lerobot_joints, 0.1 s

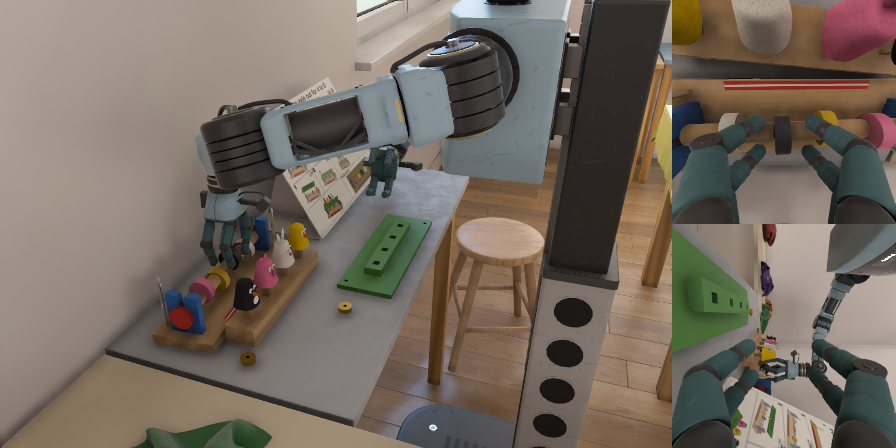R joints 51 62 -108 72 3 89 31, 324 -231 114, -15 99 7, -5 -8 100, 57, tips 19 -37 131, 19 37 131, -19 36 131, -19 -37 131. L joints 76 25 -98 78 -103 77 151, 514 121 76, 1 8 -100, -8 99 8, 42, tips 19 30 131, 19 -28 131, -19 -28 131, -19 28 131. Torso joints 724. Base. Camera -39 902 631, 34 -81 -47, -93 -37 -3
{"right_j1.pos": 51.1, "right_j2.pos": 62.4, "right_j3.pos": -107.8, "right_j4.pos": 72.4, "right_j5.pos": 3.2, "right_j6.pos": 89.3, "right_j7.pos": 31.2, "right_grip.pos": 51, "right_thumb_x.pos": 19.0, "right_thumb_y.pos": -36.6, "right_thumb_z.pos": 131.0, "right_index_x.pos": 18.6, "right_index_y.pos": 36.6, "right_index_z.pos": 131.0, "right_middle_x.pos": -18.6, "right_middle_y.pos": 35.5, "right_middle_z.pos": 131.3, "right_ring_x.pos": -18.6, "right_ring_y.pos": -37.0, "right_ring_z.pos": 130.6, "left_j1.pos": 76.2, "left_j2.pos": 25.1, "left_j3.pos": -98.4, "left_j4.pos": 78.1, "left_j5.pos": -102.9, "left_j6.pos": 77.4, "left_j7.pos": 150.7, "left_grip.pos": 37, "left_thumb_x.pos": 18.9, "left_thumb_y.pos": 29.6, "left_thumb_z.pos": 131.2, "left_index_x.pos": 18.6, "left_index_y.pos": -28.3, "left_index_z.pos": 131.4, "left_middle_x.pos": -18.6, "left_middle_y.pos": -28.4, "left_middle_z.pos": 131.5, "left_ring_x.pos": -18.6, "left_ring_y.pos": 28.3, "left_ring_z.pos": 131.4, "t1.pos": 724.1, "forward.pos": 0.0, "left.pos": 0.0, "turn_left.pos": 0.0}

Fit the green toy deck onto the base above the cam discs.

{"right_j1.pos": 51.1, "right_j2.pos": 62.4, "right_j3.pos": -107.8, "right_j4.pos": 72.4, "right_j5.pos": 3.2, "right_j6.pos": 89.3, "right_j7.pos": 31.2, "right_grip.pos": 51, "right_thumb_x.pos": 19.0, "right_thumb_y.pos": -36.5, "right_thumb_z.pos": 130.8, "right_index_x.pos": 18.6, "right_index_y.pos": 36.1, "right_index_z.pos": 131.2, "right_middle_x.pos": -18.6, "right_middle_y.pos": 35.1, "right_middle_z.pos": 130.9, "right_ring_x.pos": -18.6, "right_ring_y.pos": -36.6, "right_ring_z.pos": 130.6, "left_j1.pos": 79.3, "left_j2.pos": 26.6, "left_j3.pos": -96.8, "left_j4.pos": 81.7, "left_j5.pos": -101.1, "left_j6.pos": 81.0, "left_j7.pos": 151.2, "left_grip.pos": 46, "left_thumb_x.pos": 18.9, "left_thumb_y.pos": 34.5, "left_thumb_z.pos": 131.0, "left_index_x.pos": 18.6, "left_index_y.pos": -34.3, "left_index_z.pos": 131.4, "left_middle_x.pos": -18.6, "left_middle_y.pos": -33.2, "left_middle_z.pos": 131.1, "left_ring_x.pos": -18.6, "left_ring_y.pos": 34.0, "left_ring_z.pos": 131.1, "t1.pos": 724.1, "forward.pos": 0.1, "left.pos": -0.1, "turn_left.pos": 0.0}
